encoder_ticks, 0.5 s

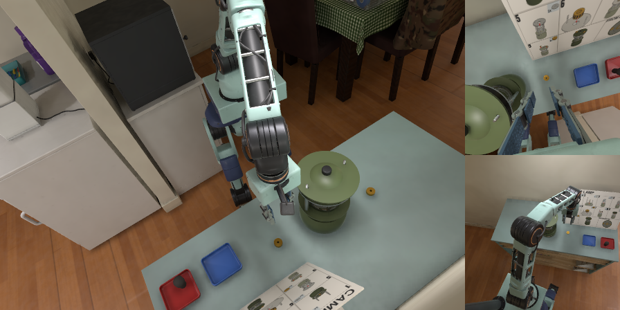R joints -3 33 -18 84 10 65 -26, 569 -93 1054, 0 0 -100, 15 -99 0, 38. Torso joints 394. Base. Camera 878 -192 1706, -63 7 -77, 34 92 -20
2018,2419,1844,3009,2166,2785,1758,38,394,0,0,2048

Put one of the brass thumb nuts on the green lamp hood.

2016,2537,1815,3065,2249,2622,1893,38,394,0,0,2048
